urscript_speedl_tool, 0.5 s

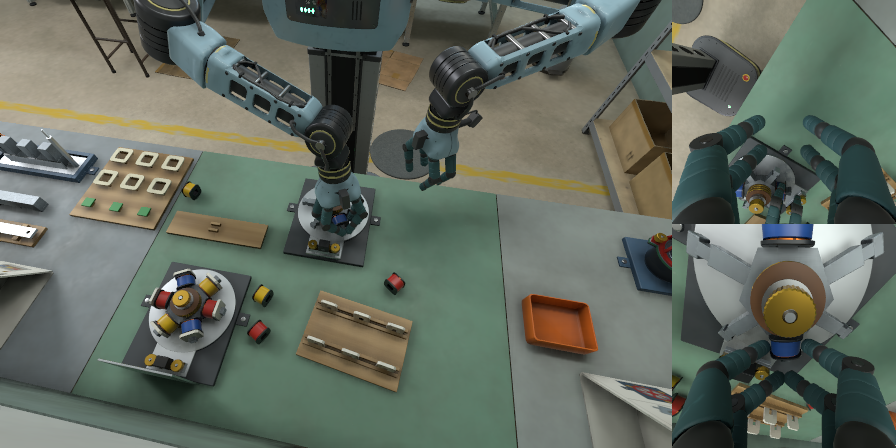R 16 595 367, 11 97 -22, 94 -3 34, 31, tips 18 -22 130, 19 26 132, -19 7 127, -19 -6 127. L 187 531 458, 0 100 0, 42 0 -91, 38, tips 19 27 131, 19 -27 131, -19 -27 131, -19 27 131. Base. Camera 647, 0 85 53, 100 0 0

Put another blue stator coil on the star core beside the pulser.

speedl(in_tool([-0.001, 0.000, -0.007, 0.00, 0.00, 0.00]), a=5) # right
rq_move(182) # right
set_thumb([0.000, -0.002, 0.002]) # right
set_index([0.000, 0.000, 0.000]) # right
set_middle([0.000, 0.025, 0.006]) # right
set_ring([0.000, -0.028, 0.007]) # right
speedl(in_tool([-0.001, 0.001, -0.003, 0.00, 0.00, 0.00]), a=5) # left
rq_move(167) # left
set_thumb([0.000, 0.000, 0.000]) # left
set_index([0.000, 0.000, 0.000]) # left
set_middle([0.000, 0.000, 0.000]) # left
set_ring([0.000, 0.000, 0.000]) # left
set_base([0.000, 0.000, 0.000])
